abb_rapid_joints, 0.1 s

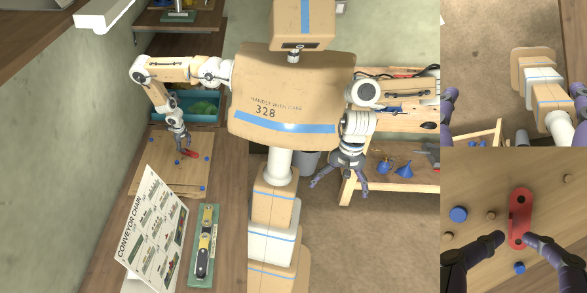R joints 6 89 -112 112 1 -19 -78, -117 -479 77, -26 7 -96, -94 21 27, 19, tips 0 -18 146, 0 18 146. L joints 127 26 -104 107 -83 32 -101, 357 200 444, 0 0 -100, 0 -100 0, 126, tips 0 75 146, 0 -74 147. Torso joints 713. Base. Camera 1121 74 1160, -75 -23 -63, -28 96 0
T_ROB_R: MoveAbsJ [6.2,88.8,-112.0,111.6,0.7,-19.0,-77.8], vmax, fine, tool0;
T_ROB_R: g_MoveTo 19.5;
T_ROB_R: Set_thumb [0.0,-18.3,146.1];
T_ROB_R: Set_index [0.0,17.8,146.3];
T_ROB_L: MoveAbsJ [126.5,25.6,-103.8,106.9,-83.2,32.0,-100.8], vmax, fine, tool0;
T_ROB_L: g_MoveTo 126.1;
T_ROB_L: Set_thumb [0.0,74.6,146.0];
T_ROB_L: Set_index [0.0,-74.1,146.5];
Set_torso [712.9];
Set_base [0.0,0.0,0.0];

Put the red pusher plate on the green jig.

T_ROB_R: MoveAbsJ [6.2,88.5,-111.9,111.4,0.6,-19.1,-77.6], vmax, fine, tool0;
T_ROB_R: g_MoveTo 19.8;
T_ROB_R: Set_thumb [0.0,-18.5,146.1];
T_ROB_R: Set_index [0.0,18.4,146.3];
